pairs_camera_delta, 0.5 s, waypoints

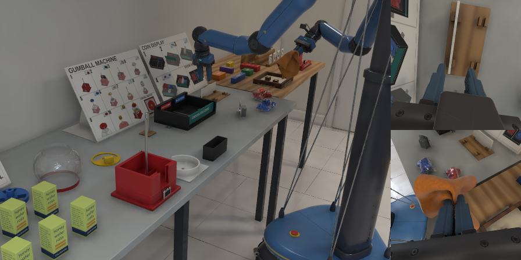R 492 -372 2294, -70 70 -16, -58 -42 69, 7. L 49 -254 2175, 12 79 60, 85 24 -48, 35. Base. Camera 1508, 4 -92 -39

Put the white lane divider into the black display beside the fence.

R: position x=+0 y=+0 z=+0 rotation rx=-0.3 ry=-0.1 rz=-0.3 grip=-2 | L: position x=+8 y=-8 z=+38 rotation rx=+2.6 ry=-1.1 rz=-2.0 | base forward=+0 left=-1 turn_left=+0.0
